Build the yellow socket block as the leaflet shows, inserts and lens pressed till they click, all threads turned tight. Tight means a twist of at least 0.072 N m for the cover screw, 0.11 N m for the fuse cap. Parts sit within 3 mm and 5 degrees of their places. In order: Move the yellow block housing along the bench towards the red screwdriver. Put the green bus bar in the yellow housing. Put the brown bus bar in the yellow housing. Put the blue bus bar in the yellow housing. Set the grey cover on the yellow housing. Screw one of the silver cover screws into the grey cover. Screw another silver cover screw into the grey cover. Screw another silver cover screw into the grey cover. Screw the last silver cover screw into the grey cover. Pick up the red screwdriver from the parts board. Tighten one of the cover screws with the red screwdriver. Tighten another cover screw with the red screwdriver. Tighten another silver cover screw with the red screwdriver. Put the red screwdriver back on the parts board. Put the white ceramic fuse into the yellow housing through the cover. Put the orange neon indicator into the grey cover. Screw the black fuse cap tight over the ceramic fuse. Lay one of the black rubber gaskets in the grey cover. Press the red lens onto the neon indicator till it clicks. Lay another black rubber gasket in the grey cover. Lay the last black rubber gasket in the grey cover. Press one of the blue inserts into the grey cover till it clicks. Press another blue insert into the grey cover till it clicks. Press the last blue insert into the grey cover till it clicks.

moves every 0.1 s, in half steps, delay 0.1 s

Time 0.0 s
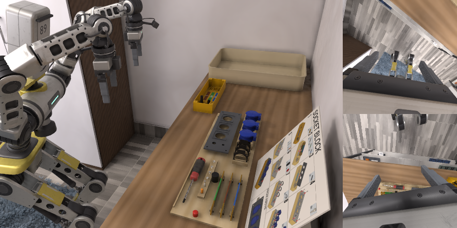C531 R449607462500600500502500600110e389573427 L463608542500600500498500400110e404575578

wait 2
R503502501501500497500
R508506502501500494500
R517508504503498493500
R522510505504498491500
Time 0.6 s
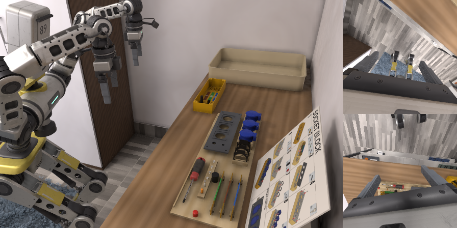C531 R450608462503600501502499600110e389574426 L463608542500600500498500400110e404575578

R528514507503498486500
R532516511506496482500e508512483
R538516512507496481500e511516479
R542516514510496478500e509516480
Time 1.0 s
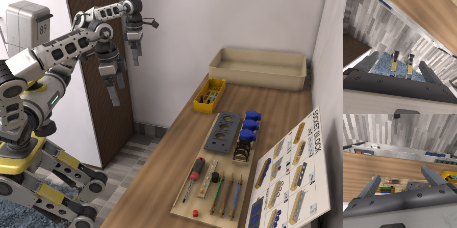C531 R456611464513599505499495600110e390575424 L463608542500600500498500400110e404575578

R547514518510494475500e508516479
R549510522513492471500e508518479
R552506527513492468500e508520474
R552502531516490464500e509524473
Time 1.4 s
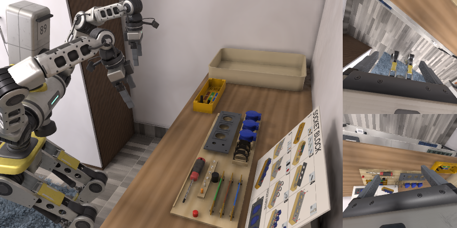C531 R467613468532594514493488599110e392579420 L463608542500600500498500400110e404575578

R550494535518488461500e505524471
R546486540520486460500e504528469
R542476545523484458500e506530468
R537464545523480453500e503532467
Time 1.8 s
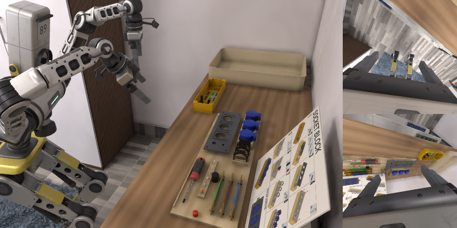C531 R477611477556577530478479595110e394584414 L463608542500600500498500400110e404575578

R532452544519476446500e502532468
R527438540510470435500
R523424530497466422500
R518416522479464409500
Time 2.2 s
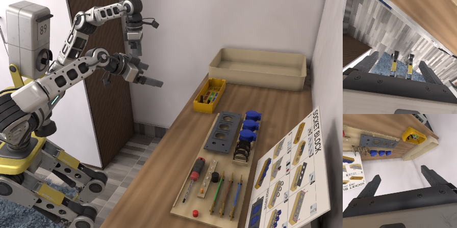C531 R484600486575544550450486586110e395591407 L463608542500600500498500400110e404575577

R508412521464466403500
R494414525458470401500
R478414533460472400500
R460422541460472400500
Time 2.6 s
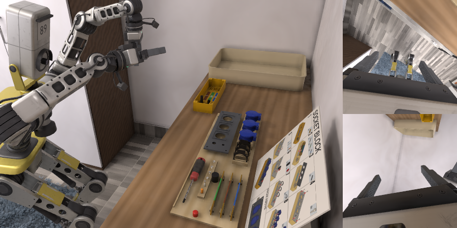C531 R485581491577502564443549566110e396596403 L463608542500600500498500400110e404575577

R441432548461470402500
R424448552461468406500
R412470552461466409500e507506500
R406496549459464410500
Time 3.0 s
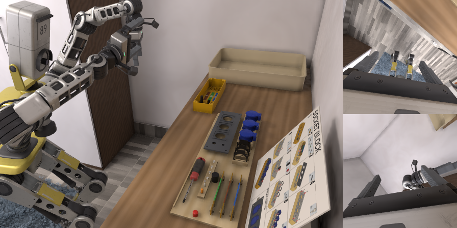C531 R470568502550477583486593534110e396597403 L463608542500600500498500400110e404575577

R408524541457464411500
R408544533456462414500e512510500
R413566523454462418500e512512500
R426584510453462423500e510510501
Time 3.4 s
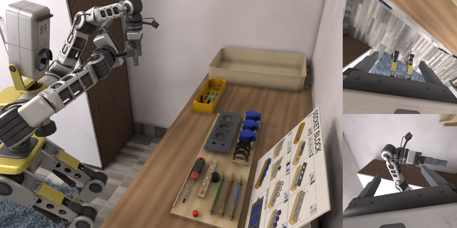C531 R450574510510487599544589507110e399599403 L463608542500600500498500400110e404575578

R439596496450462427500e508508502
R452606483451464432500e508508502
R465610470450464437500e508508502
R479608459448464443500e508506502
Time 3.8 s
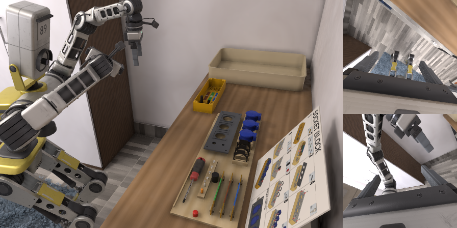C531 R437596508486526596584554498110e400601403 L463608542500600500498500400110e404575577

R494604448448466450500e509504504
R503596437448470454500e508506502
R511586430450472460500e507508500
R518576426450474465500e507504503
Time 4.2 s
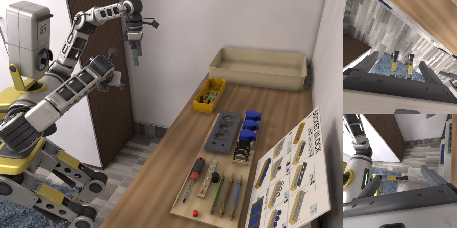C531 R436618496482566573598519507110e402603403 L463608542500600500498500400110e404575577

R521566424452476471500e507504503
R523552423454480474500e506504501
R524540424459482479500e506504501
R523532430461486482500e506504501
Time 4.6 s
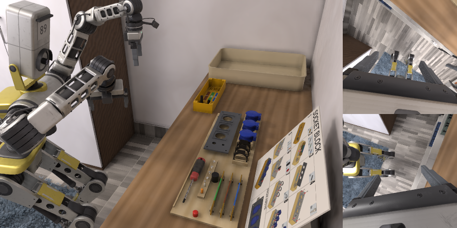C531 R441631479489590543598502520110e403604403 L463608542500600500498500400110e404575578

R521526435463488485500e504504502
R519518439467490488500e504502502
R516512446471492492500e503502501
R513508452475494494500e503502501
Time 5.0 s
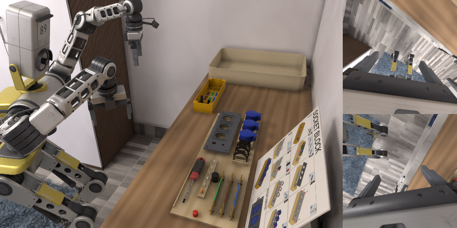C531 R446636465496598517596499529110e404606403 L463608542500600500498500400110e404575578

R512504462478496495500e503502501
R508502471483498496500e503502501
R505500478488498496500
R503500486492498498500
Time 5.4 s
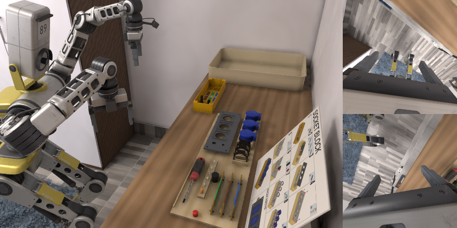C531 R448637457499600503595500532110e405606403 L463608542500600500498500400110e404575578

R501500494
hold
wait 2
R500492500e500494500 L500492500e500492500
R500476500e500480500 L500476500e500478500
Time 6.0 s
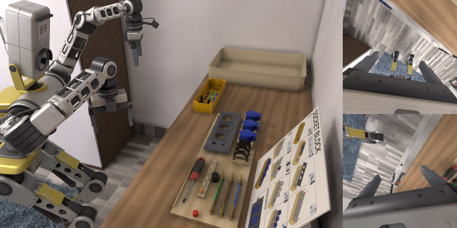C531 R448637456500600500595500532110e405606403 L463608542500600500498500400110e404575578

R500462500e500464500 L500462500e500464500
R500452500e501456502 L500452500e501458497
R500446500e499454503 L500448500e501458494
R500454500e499456503 L500454500e501460497
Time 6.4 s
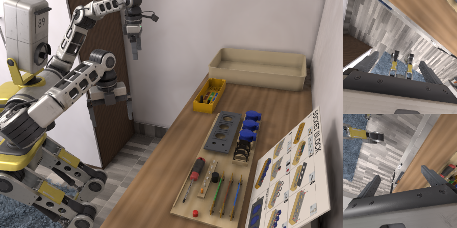C531 R448629456500600500595500532110e405599404 L463600542500600500498500400110e404568577

R500462500e500460500 L500462500e500460500
R500464500e500462500 L500462500e500460500
R500462500e500462500 L500462500e500460500
R500462500e500462500 L500462500e500460500
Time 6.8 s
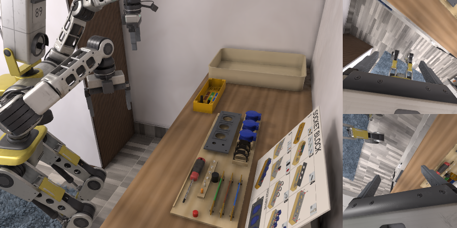C531 R448619456500600500595500532110e405590404 L463591542500600500498500400110e404559577

R500466500e499462498 L500466500e499460503
R500476500e500466496 L500474500e499462506
hold
hold
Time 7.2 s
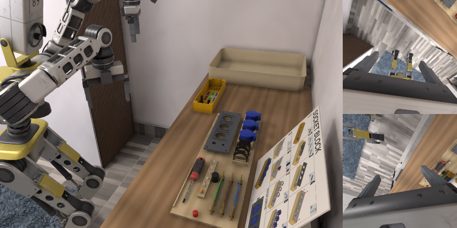C531 R448612456500600500595500532110e405581403 L463583542500600500498500400110e404550577

hold
R500496500
hold
B500500498
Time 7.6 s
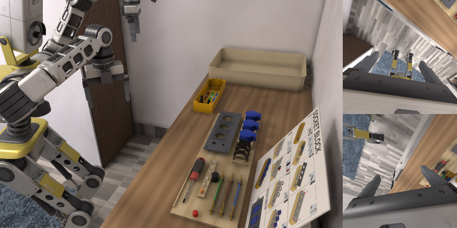C531 R448612456500600500595500532110e405581403 L463583542500600500498500400110e404550578

B500500489
B500500475
L501500497 B500500468
B500500475
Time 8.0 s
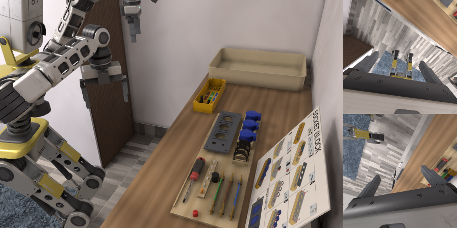C531 R446612452500600500596500529110e401581402 L464583538500600500494500400110e406550576

R500500500 L500500500 B502500490
B510500500
B522500502
R504502500 L504502500 B535500500
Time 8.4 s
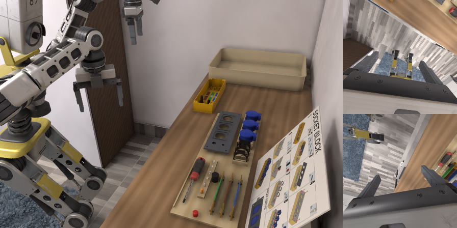C531 R444612448500600500597500525110e397581399 L466583532500600500490500401110e411550573

B545500500
B554500500
B560500500
B562500500
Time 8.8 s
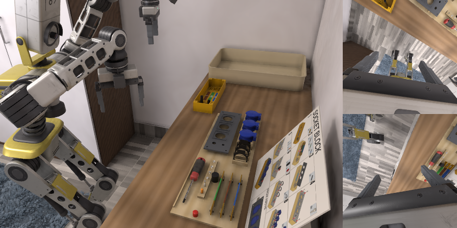C531 R463612446500600500597500525110e416581397 L485583531500600500490500400110e429550571

B562500500
B560500500
B554500500
B546500500
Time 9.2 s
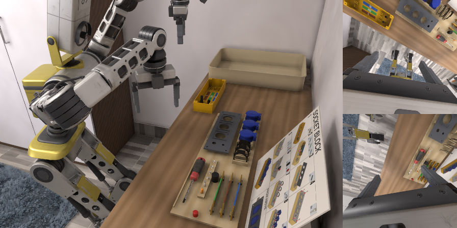C531 R491612443500600500597500525110e443581395 L512583528500600500490500400110e456550568

B536500500
B524500500
B511500500
B502500494
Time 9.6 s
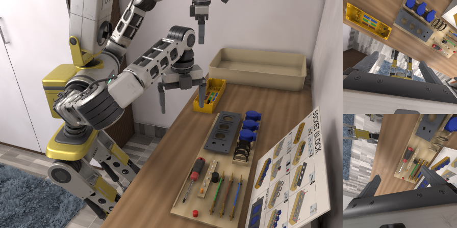C531 R508612442499600500597500525110e460581393 L529583526500600500490500400110e473550566

B499500478
R499500498 B499500460
L502500496 B500500447
R499500498 B500500442
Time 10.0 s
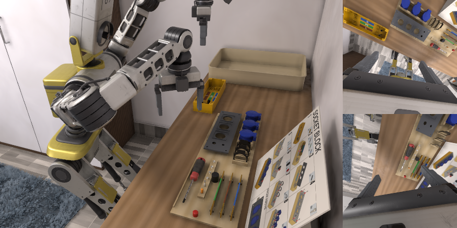C531 R503612436500600500598500519110e453581390 L530583519500600500484500401110e477550563

L499500498 B501500445
B501500455
B500500472
L499500503
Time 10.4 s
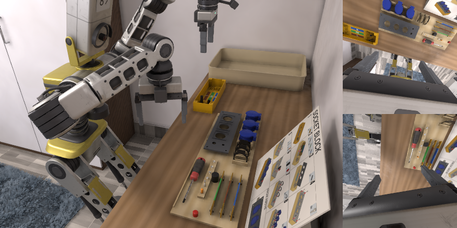C531 R491612422500600500600500502110e434581385 L531583499500600500468500405110e486550551

L500500504
R501500502 L502500503
hold
R500500500
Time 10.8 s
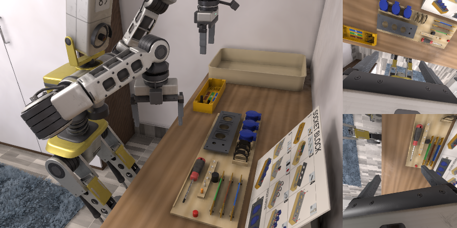C531 R490612421500600500600500501110e432581385 L531583498500600500466500406110e486550550

hold
hold
R500486500e497486507 L500486500
R504478500500502500460e497474511 L500476504500498500460e511508498
R527502498500506500460e512486512 L509496530500484500460e521514530
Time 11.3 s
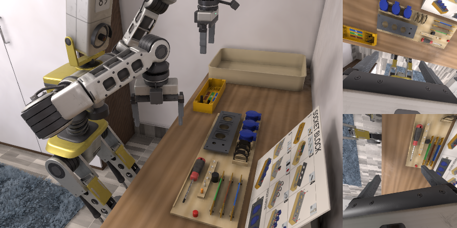C531 R490611421500600500600500501110e432580385 L531582498500600500467500406110e486550550

R555538497500512500460e532504511 L521528557500468500460e517512562
R571568496500516500460e544518510 L527554575500460500460e513516581
R572582495500518500464 L527566582500456500472e514524588
R572588495499518498500 L526574585500454500500e514534588
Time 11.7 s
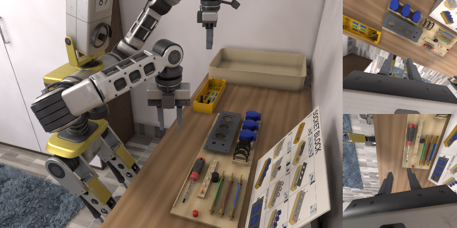C531 R500617420499600500600501493030e437580388 L535586508500600500486500401030e490553561

R574590494499518498500 L526576585500454500500e514540583
R574590494500518500500 L526576585500454500500e514550580
R574590494500520500500 L528574584500454500500e513554574
R575590496499518498500 L528574584500454500500e510558569
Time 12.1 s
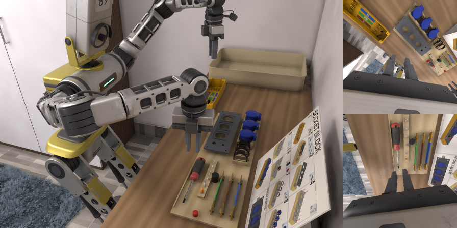C531 R515637419499600500598501479016e449587392 L541603527500600500521500402024e493562580

R572590495501518497500 L528574584500454500500e504556563
R560586494501514497500 L526574585501454502500e501560558
R542580495499510498500 L526574585501454502500e500564554
R524568497499506498500 L528574584500456500500e495562550
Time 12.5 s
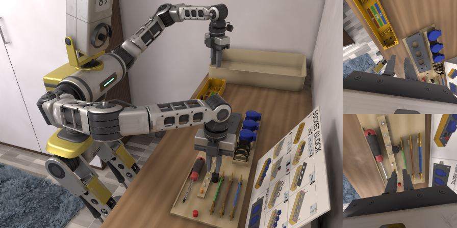C531 R530656418499600500594501466016e461596400 L547619546500600500554500416024e494575594

R512552500 L528574584500456500500e492560545
R503528501 L525574583500454500500e493556537
L525576583502454499500e490556534
L525578574502460499500e492550526
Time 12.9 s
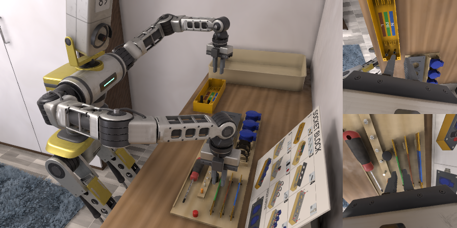C531 R534668418500600500593500464016e464602402 L553636564499600500579500439024e493588604

R500500500 L522578562500468500500
L514574541500478500500
L507570524502486499500
L504562510
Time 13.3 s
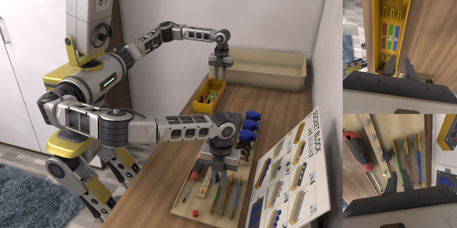C531 R534668418500600500593500464016e464602402 L557653578499600500592501461024e492597608

L499550503
L500528500
hold
L500500500
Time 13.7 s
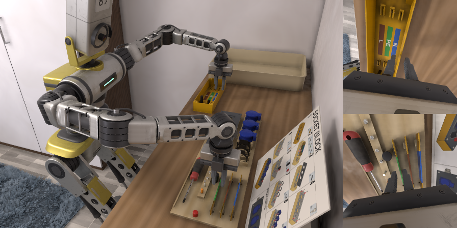C531 R534668418500600500593500464016e464602402 L558664579500600500593500464024e492600609

hold
L500500500
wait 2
R502514499 L500524500
R502528499 L502546499
R500532500 L502554499
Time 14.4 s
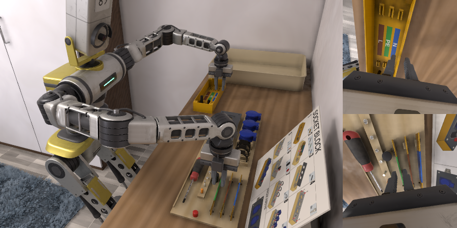C531 R534668418500600500593500464016e464603402 L558666579500600500593500463024e493601609

R500526500 L502546499
R500516500 L500528500
hold
hold
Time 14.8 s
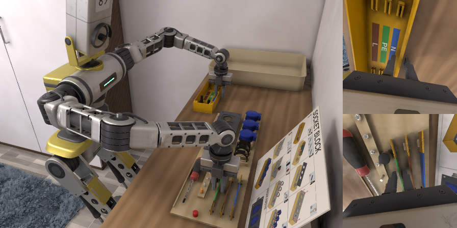C531 R534674418500600500593500464016e465605402 L558675579500600501593500463024e494603608

R500500500500502500484 L500498500500500500476
hold
L500500500
hold
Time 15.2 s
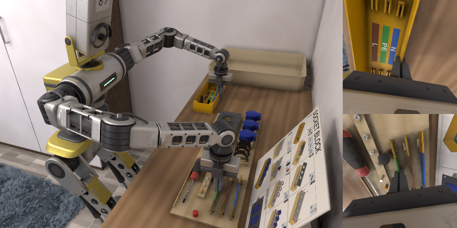C531 R534674418500600500593500463002e465606402 L558675579500600501593500463002e494603608

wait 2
L500490500
L497478495
L485470464
L473472430
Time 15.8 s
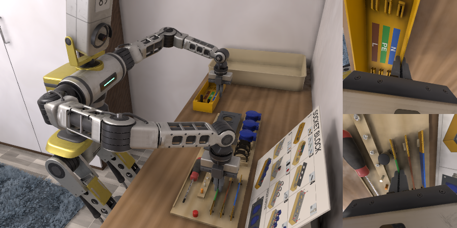C531 R534674418500600500593500463002e465606402 L558674579500600500593500463003e494603608

L464482407500500500500
L459490396
R499500498 L457496392
L457498392
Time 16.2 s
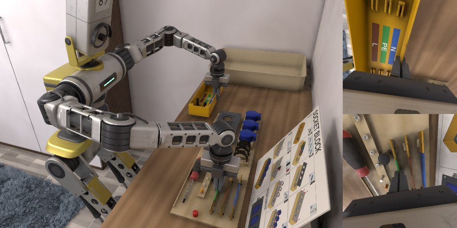C531 R534674418500600500593500463002e465606402 L550670560501600500593499464003e496601606

L456498391e538480451
L456498391e540478443
L457498392e539482438
L456498393e538484432
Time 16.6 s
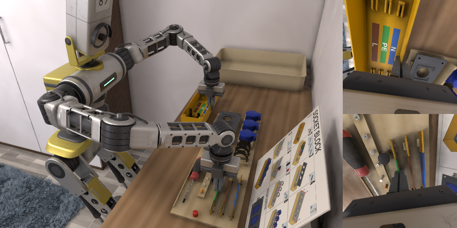C531 R534674417500600500593500463002e465606402 L541670536501600500593499464003e504597596

L457498392e537484423
L457498392e535488415
L457498392e530490408
L457498392e525492407
